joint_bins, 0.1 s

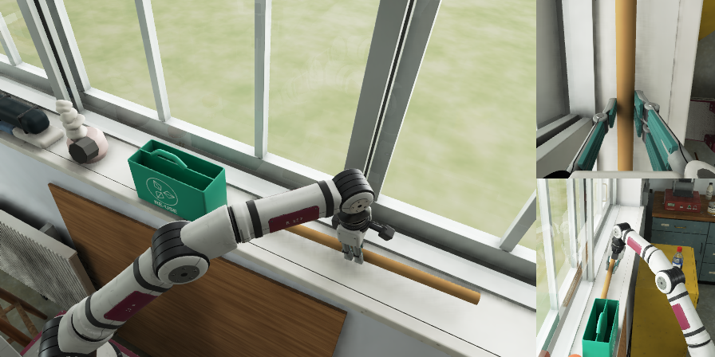R joints 49 40 4 43 1 82 -136, 671 -494 54, 22 -14 -97, -98 -2 -22, 26. Torso joints 508. Camera 53 -560 864, 63 32 -70, 47 -88 2

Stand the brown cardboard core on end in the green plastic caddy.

125 120 127 131 125 124 129 0 128
